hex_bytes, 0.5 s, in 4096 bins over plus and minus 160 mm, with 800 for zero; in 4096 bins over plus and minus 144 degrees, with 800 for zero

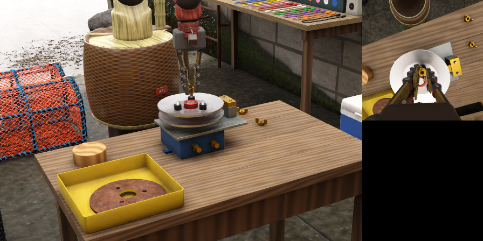R 8 545 1629, 0 100 0, 99 0 16, 18. Base. Camera 727, -2 37 93, 100 4 0

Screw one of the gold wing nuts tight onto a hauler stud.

80180A873800800800FFF800800800
